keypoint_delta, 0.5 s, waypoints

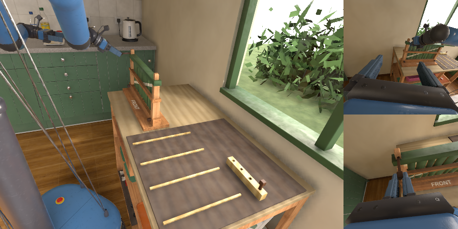R -300 325 1218, 75 57 33, 40 0 -92, 15. L -646 270 1278, 98 14 10, 11 0 -99, 94. Base. Camera 589, 4 52 86, 100 -7 0

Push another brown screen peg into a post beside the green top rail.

R513499505505500488494500514 L500500500 B500500500
